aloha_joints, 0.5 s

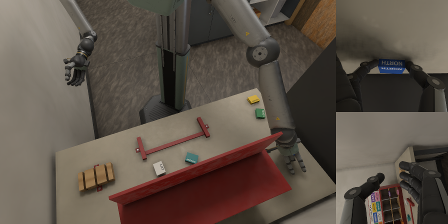R joints 35 64 -109 108 61 -9 -128, 500 -251 176, 93 33 -18, -16 -7 -98, 30, tips 0 -24 144, 23 23 146, 0 23 147, -23 23 147. L joints 44 63 -106 30 -49 3 112, 214 842 18, -34 40 -85, -77 -63 1, 53, tips 0 36 145, 23 -103 129, 0 -35 147, -23 -103 129. Torso joints 933. Base. Camera 764 523 858, -44 -30 -85, -52 85 -2
[0.761, 1.095, -1.848, 0.520, -0.860, 0.060, 1.961, 0.42, 0.000, 0.036, 0.145, 0.023, -0.103, 0.129, 0.000, -0.035, 0.147, -0.023, -0.103, 0.129, 0.612, 1.112, -1.900, 1.892, 1.069, -0.158, -2.236, 0.23, 0.000, -0.024, 0.144, 0.023, 0.023, 0.146, 0.000, 0.023, 0.147, -0.023, 0.023, 0.147, 0.933, 0.000, 0.000, 0.000]

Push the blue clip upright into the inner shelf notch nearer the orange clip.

[0.854, 1.254, -1.813, 0.782, -0.920, -0.077, 1.964, 0.29, 0.000, 0.027, 0.143, 0.023, -0.094, 0.136, 0.000, -0.021, 0.144, -0.023, -0.094, 0.137, 0.612, 1.113, -1.900, 1.893, 1.070, -0.157, -2.237, 0.24, 0.000, -0.025, 0.145, 0.023, 0.023, 0.146, 0.000, 0.024, 0.147, -0.023, 0.022, 0.146, 0.933, 0.000, 0.000, 0.000]
